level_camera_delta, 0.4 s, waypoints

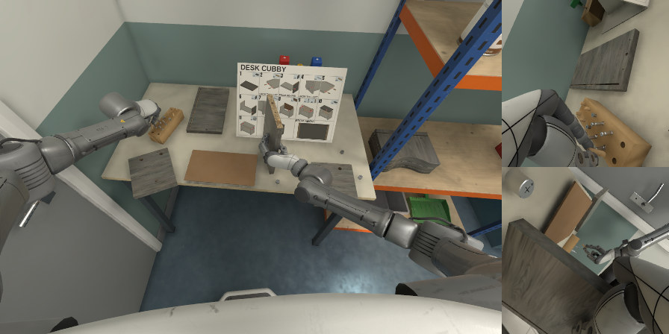R 73 656 559, -17 1 99, -99 1 -17, 11, tips 16 34 134, 25 61 135, 6 61 135, -12 61 131. L -405 679 672, -35 91 24, -58 0 -82, 0, tips 17 -40 135, 18 -60 136, 7 -47 71, -11 -46 63. Base. Head -5 56. Camera 1585, 0 83 56, 100 0 0

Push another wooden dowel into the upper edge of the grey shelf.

R500501500501500501490t502555464i494466480m499483491r501493497 L563455492499501499500t500493498i501507497m500500502r500500500 B500500500
